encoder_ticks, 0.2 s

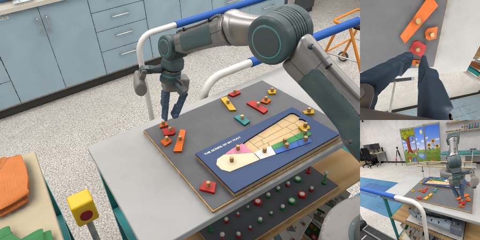R joints -12 46 67 13 62 20, 712 200 875, 5 22 -97, 23 95 23, 17. Torso joints 54. Base. Camera -133 571 1508, 73 -36 -58, -51 -85 -11
1909,2575,2809,2201,2748,2273,17,54,0,0,2048

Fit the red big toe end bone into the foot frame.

1906,2583,2806,2204,2738,2273,17,54,0,0,2048
